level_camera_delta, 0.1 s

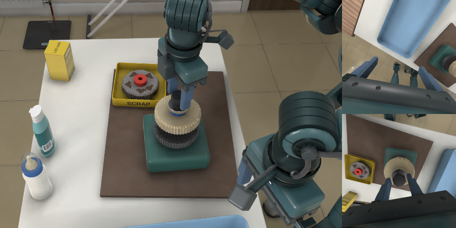R 44 607 562, 0 100 0, 49 0 -87, 42. L 169 551 278, 0 100 0, -42 0 91, 110. Base. Camera 804, 3 76 64, 100 -5 0

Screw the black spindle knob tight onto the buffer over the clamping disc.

R500500500500500500461 L500500500 B500500500
